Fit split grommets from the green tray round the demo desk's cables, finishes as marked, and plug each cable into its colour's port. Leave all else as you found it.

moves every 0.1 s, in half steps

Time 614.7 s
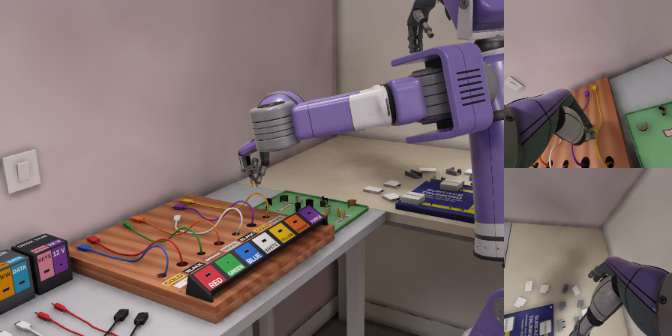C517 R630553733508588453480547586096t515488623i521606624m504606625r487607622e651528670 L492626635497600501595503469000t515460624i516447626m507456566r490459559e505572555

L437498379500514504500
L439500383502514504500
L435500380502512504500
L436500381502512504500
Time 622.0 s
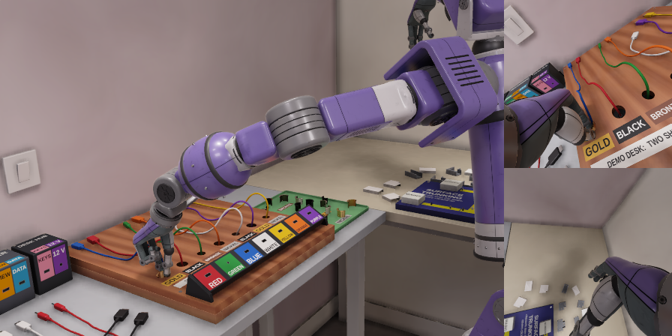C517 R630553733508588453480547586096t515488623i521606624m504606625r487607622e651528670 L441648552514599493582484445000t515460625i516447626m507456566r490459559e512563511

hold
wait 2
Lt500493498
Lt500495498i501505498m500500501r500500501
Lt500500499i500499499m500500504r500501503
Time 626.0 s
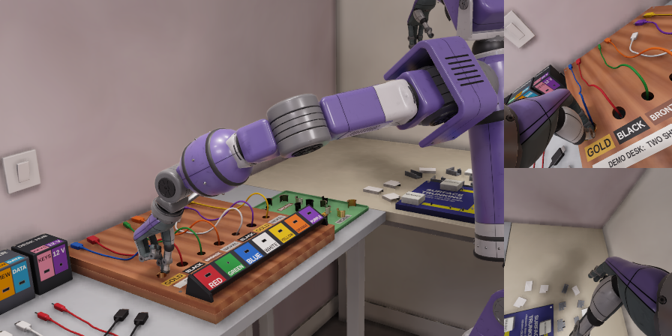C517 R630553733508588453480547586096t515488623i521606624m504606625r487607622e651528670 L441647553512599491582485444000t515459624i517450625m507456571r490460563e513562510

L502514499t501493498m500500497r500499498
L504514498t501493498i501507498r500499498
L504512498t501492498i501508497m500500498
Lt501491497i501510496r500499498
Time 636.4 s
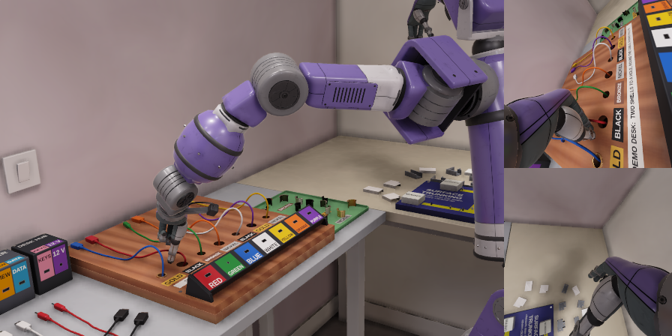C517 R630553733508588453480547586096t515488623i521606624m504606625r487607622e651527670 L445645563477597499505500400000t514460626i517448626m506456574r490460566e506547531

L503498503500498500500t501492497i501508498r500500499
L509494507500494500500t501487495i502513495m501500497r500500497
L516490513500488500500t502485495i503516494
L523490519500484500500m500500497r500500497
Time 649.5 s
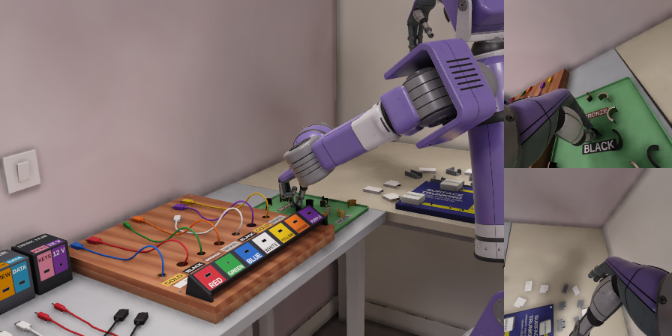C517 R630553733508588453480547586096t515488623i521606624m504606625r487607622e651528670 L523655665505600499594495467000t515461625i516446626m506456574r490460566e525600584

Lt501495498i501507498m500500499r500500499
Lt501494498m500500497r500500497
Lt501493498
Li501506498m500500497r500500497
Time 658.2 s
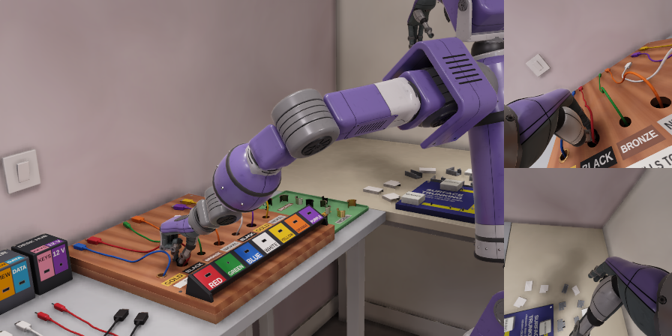C517 R630553733508588453480547586096t515488623i521606624m504606625r487607622e651528670 L447649569480596517580527446000t515462625i516446626m506456569r490459561e515560506

Lt501505500i499492500m500500506r500501505
Lt500505500i499493500m500500504r500501505
Lt500504500
Lt500504500i500499500r500500501
hold
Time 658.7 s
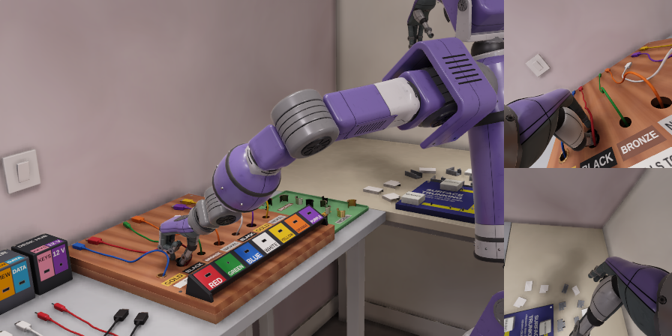C517 R630553733508588453480547586096t515488623i521606624m504606625r487607622e651528670 L447649569479596517580527446005t515468624i516439626m506456574r490460566e515560506

hold
hold
L502498499
L501496497t500501500
L501496497
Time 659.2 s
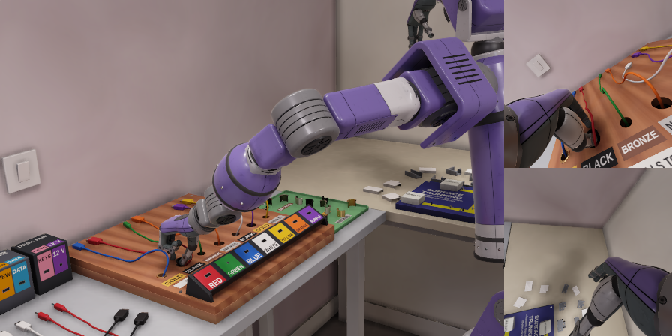C517 R630553733508588453480547586096t515488623i521606624m504606625r487607622e651528670 L447648568479596517580527446006t515468624i516439626m506456574r490460566e515560506

L502494499
L502488499
L500482500
L497480503t500499501
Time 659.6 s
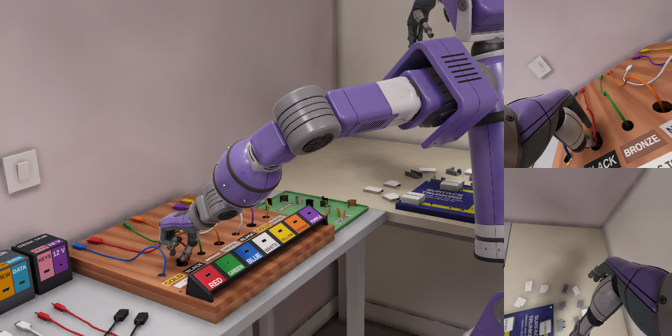C517 R630553733508588453480547586096t515488623i521606624m504606625r487607622e651528670 L448645569479596517580527446006t515469624i516439626m506456574r490460566e516559505

L492482506t500499500
L490488508
L490494508t500499500
L492498506
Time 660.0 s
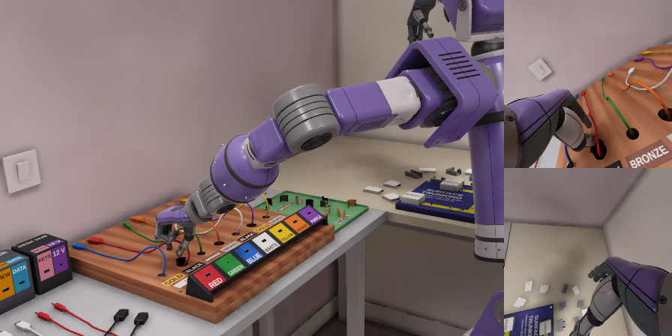C517 R630553733508588453480547586096t515488623i521606624m504606625r487607622e651528670 L446643570480596517580527446005t515468624i516439626m506456574r490460566e515558505

hold
L500500500
hold
hold
L500500496500498500500
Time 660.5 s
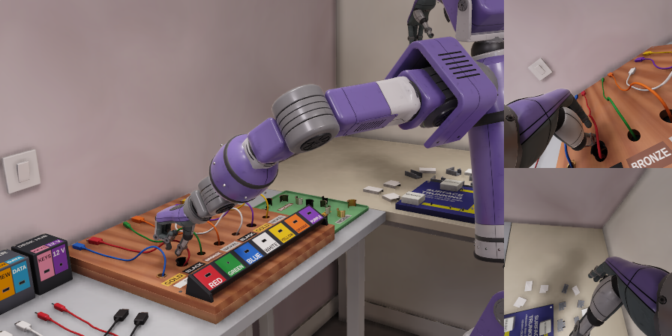C517 R630553733508588453480547586096t515488623i521606624m504606625r487607622e651528670 L445643570480596517580527447005t515467625i516439626m506456574r490460566e515558506

L499500492
L500500485497494499500
L501502480496492500500
L501504480496492500500
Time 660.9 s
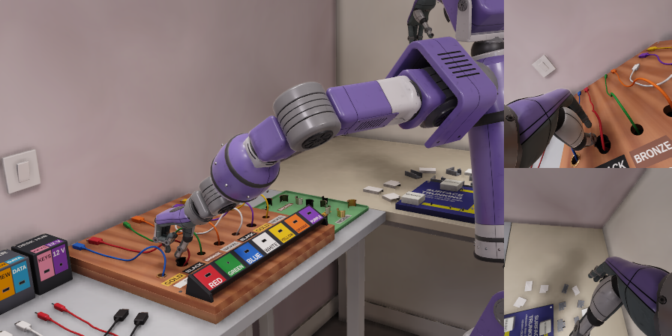C517 R630553733508588453480547586096t515488623i521606624m504606625r487607622e651528670 L445643567479597514583525450005t515467625i516439626m506456574r490460566e516557505

L500506485496494500500
L501510491
L498512496
L498512501
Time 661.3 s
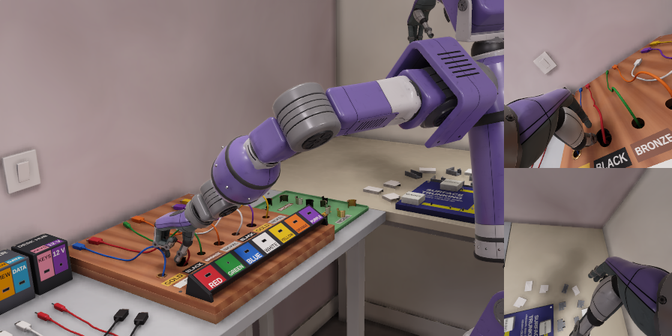C517 R630553733508588453480547586096t515488623i521606624m504606625r487607622e651528670 L445645565479597512584524451005t515467625i516439626m506456574r490460566e516557505

L498512501
L499510503
L498508505
L498504505
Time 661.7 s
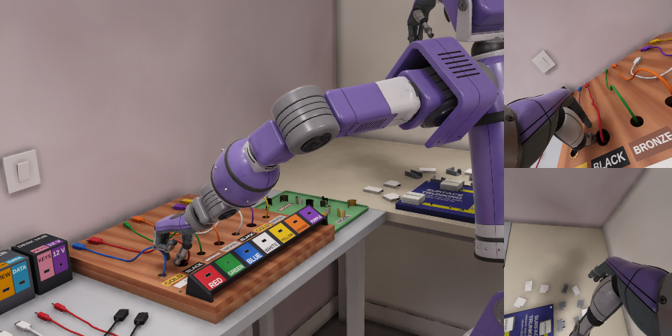C517 R630553733508588453480547586096t515488623i521606624m504606625r487607622e651528670 L445647565479597512584524451004t514466624i516439626m506456574r490460566e515559506

L498498505t501501500
L500488506
L501480508502502499500
L501482513504506500500
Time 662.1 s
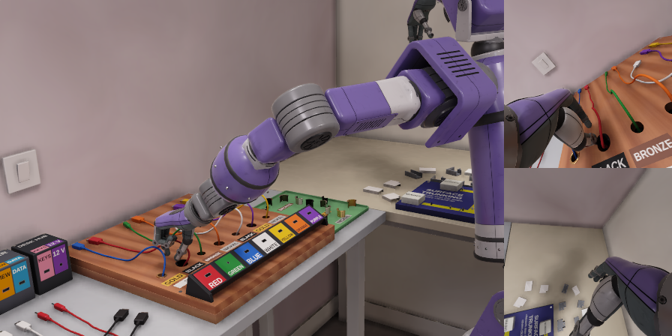C517 R630553733508588453480547586096t515488623i521606624m504606625r487607622e651528670 L445644567479597513583525450005t515467624i516439626m506456574r490460566e515558506

L501488519505510502500
L502496516504508500500
L500498511503506501500
L500498504
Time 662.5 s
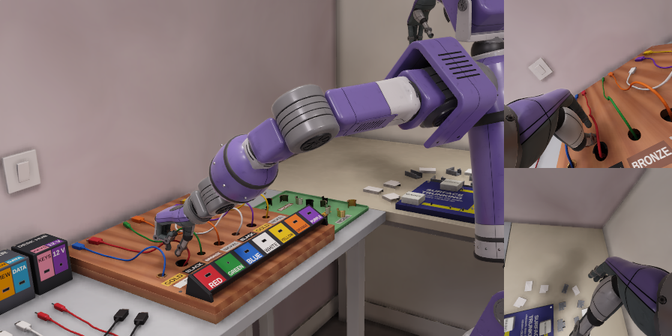C517 R630553733508588453480547586096t515488623i521606624m504606625r487607622e651528670 L445643570479596517580527446005t515467624i516439626m506456574r490460566e515558506

hold
hold
hold
L500486500498498494500
Re500500500 L499468503494496492500e501480497
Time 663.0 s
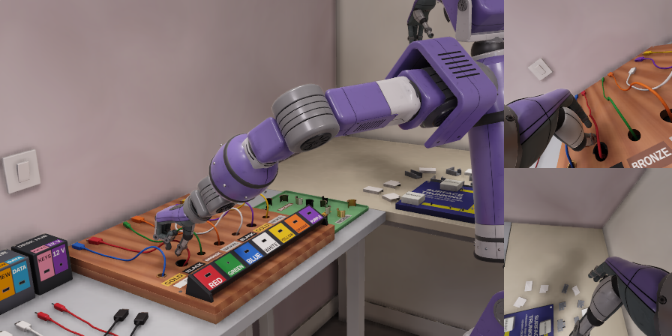C517 R630553733508588453480547586096t515488623i521606624m504606625r487607622e651528670 L445642570480597516581525447005t515467624i516439626m506456574r490460566e515557506

Re500500500 L505452511492492486500e502470499
L513444521491488482500
L521446526489486483500
L546460553491480484500
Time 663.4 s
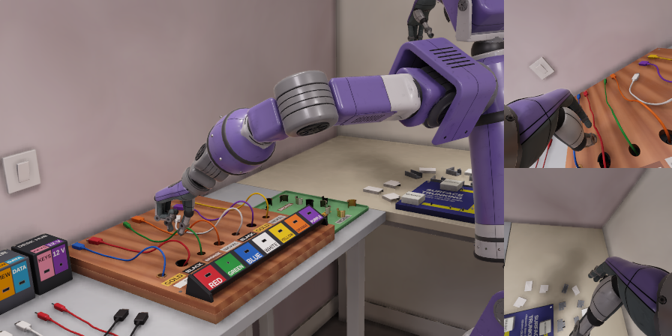C517 R630553733508588453480547586096t515488623i521606624m504606625r487607622e651528670 L448631573490599508587513452005t515467624i516439626m506456574r490460566e516551506

L570474581495470487500
L581490596495466493500
L584496599497464497500
L585498597499464498500
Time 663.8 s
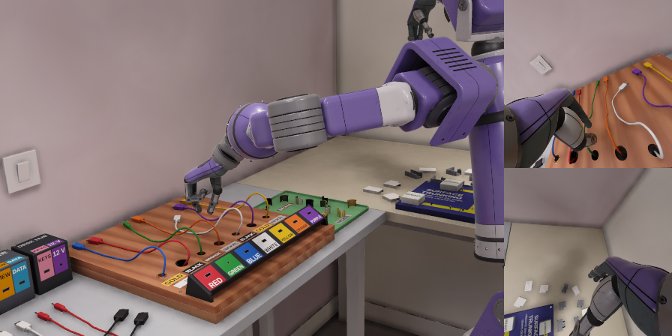C517 R630553733509588453480547586096t515488623i521606624m504606625r487607622e651528670 L465627593495600503596505474005t515467624i516439626m506456574r490460566e511564513

L583498596499464498500
L585500597497464497500
L585502597497466497500
L586502599498466496500e507572642
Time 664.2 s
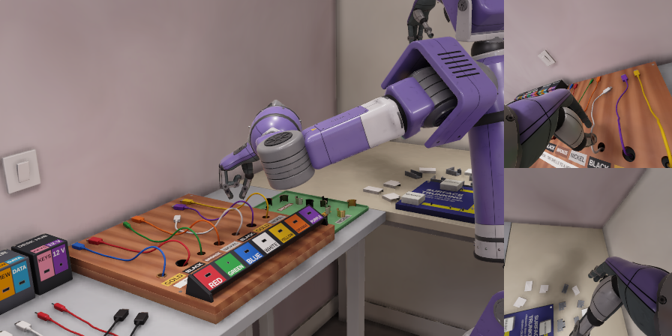C517 R630553733509588453480547586096t515488623i521606624m504606625r487607622e651528670 L484627614496600502600503501005t515467624i516439626m506456574r490460566e508586537

L585502595498466496500e514544644
L576502585498470496500e503492628
L564504571498476496500e493446604
L554500562499478498500e498432594
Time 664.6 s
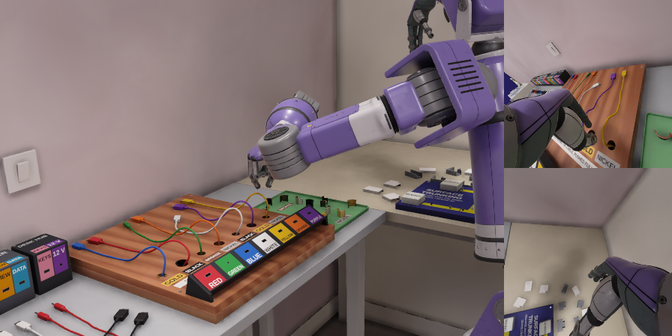C517 R630553733509588453480547586096t515488623i521606624m504606625r487607622e651528670 L501628632499600501597501523005t515467624i516439626m506456574r490460566e509586564

L558506567499478498500e515446600
L568518576498478501500e532462610
L567528574497484503500e543474604
L561534568498490505500e549478592
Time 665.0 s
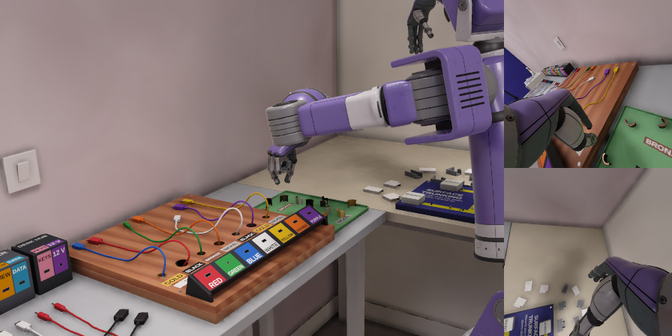C517 R630553733509588453480547586096t515488623i521606624m504606625r487607622e651528670 L514631647497600499593503537005t515467624i516439626m506456574r490460566e515577587

L554538562498492505500e554486584
L552540558499494507500e562506576
L551542557497496508500e569522569
L551542557497496508500e579526565
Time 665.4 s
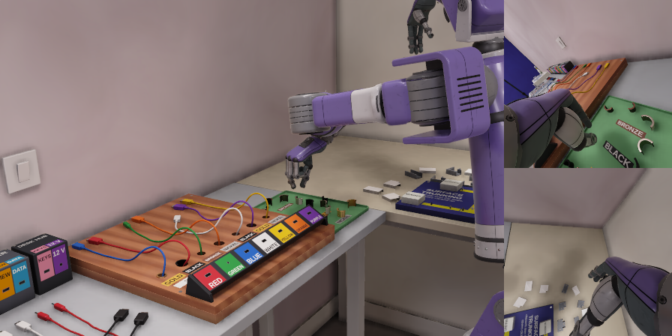C517 R630553733509588453480547586096t515488623i521606624m504606625r487607622e651528670 L526639660492600496590509542005t515467624i516439626m506456574r490460566e529577604

L550542553498496505500e585526558
L544536549498496505500e585522549
L530526535
L520520522500498504500
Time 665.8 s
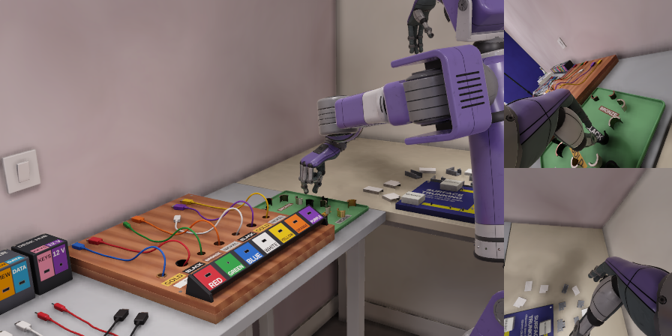C517 R630553733509588453480547586096t515488623i521606624m504606625r487607622e651528670 L535647670489599494589513544005t515467624i516439626m506456574r490460566e547582615

L507508512
L503502503
hold
hold
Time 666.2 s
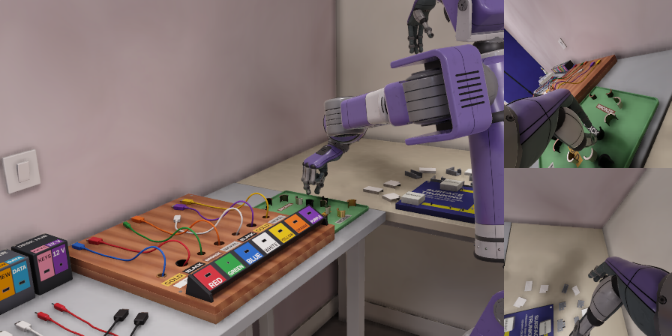C517 R630553733508588453480547586096t515488623i521606624m504606625r487607622e651528670 L536648672487599494588514545005t515467624i516439626m506456574r490460566e550583616

L498504501
L498510501
L500518500
L498522501
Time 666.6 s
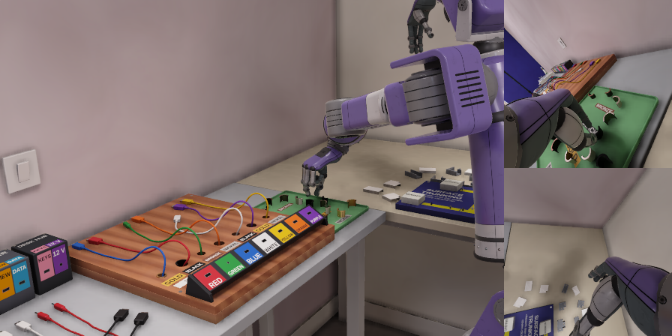C517 R630553733508588453480547586096t515488623i521606624m504606625r487607622e651528670 L536650672487599494588514545005t515467624i516439626m506456574r490460566e551584616

L498524501
L500522500
L500516500
L500508500
